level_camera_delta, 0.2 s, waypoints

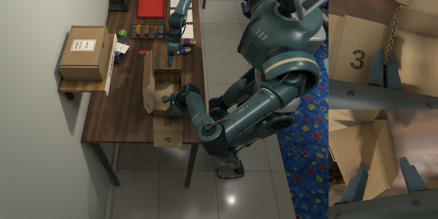R 10 959 875, -15 92 -37, 2 37 93, 54. L -6 1051 643, -49 87 2, 1 -1 100, 3. Base. Camera 1078, -1 84 54, 100 2 0

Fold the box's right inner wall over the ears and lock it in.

R497511488499500500504 L500502500499500500502 B500500500
